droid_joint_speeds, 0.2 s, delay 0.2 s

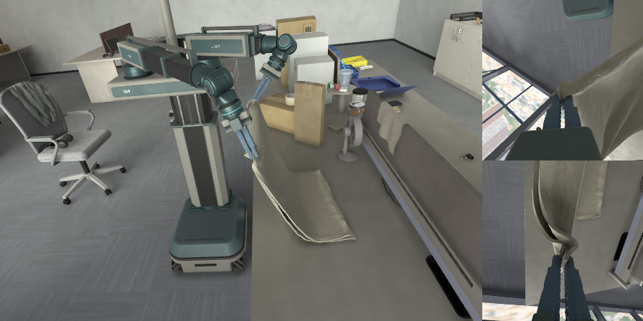R joints -38 185 181 11 -73 36, 680 386 390, 12 33 -94, -3 94 33, 5. L joints 62 3 4 32 -113 125, 300 394 429, 25 -58 -78, 7 81 -58, 4. Torso joints 875. Camera 1442 432 848, -84 -10 -53, -5 99 -10

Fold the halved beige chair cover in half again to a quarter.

[0.00, 0.000, 0.000, 0.00, 0.00, 0.00, 1.00, 0.00, 0.000, 0.000, 0.00, 0.00, 0.00, 1.00, 0.000]
